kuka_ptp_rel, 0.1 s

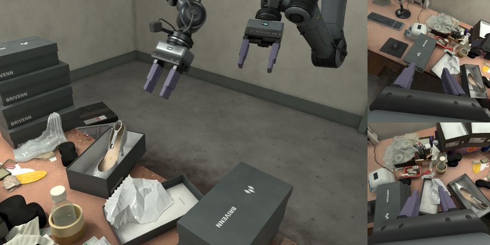R joints 75 -5 -87 57 -56 -46 -48, 657 95 396, 63 3 -78, 5 -100 0, 47. L joints -3 11 -1 138 -63 -97 -95, 437 245 449, 67 23 -71, 33 -94 0, 67. Torso joints 651. Base. Camera 1142 624 729, -64 -57 -51, -68 74 2

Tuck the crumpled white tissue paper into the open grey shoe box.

R: PTP_REL {A1 0.01, A2 0.03, A3 -0.08, A4 0.01, A5 0.04, A6 0.05, A7 0.02}
L: PTP_REL {A1 0.01, A2 -0.09, A3 0.01, A4 0.03, A5 -0.03, A6 -0.05, A7 -0.04}
SET_torso({t1 -9.2})
